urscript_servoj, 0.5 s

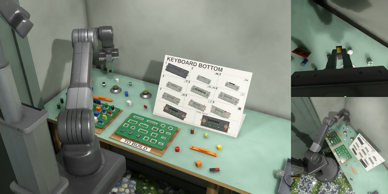R joints -30 77 24 0 78 -4, 746 323 70, 0 0 -100, 56 -83 0, 14. Torso joints 496. Base. Camera -631 -663 1039, 72 40 -57, 47 -88 -2
servoj([-0.5264, 1.3524, 0.4231, -0.0011, 1.3583, -0.0634])
rq_move(223)
set_torso([0.496])
set_base([0.000, 0.000, 0.0000])

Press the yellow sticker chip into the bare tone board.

servoj([-0.4691, 1.0373, 1.0505, -0.0012, 1.0508, -0.3991])
rq_move(254)
set_base([0.000, 0.000, -0.0004])
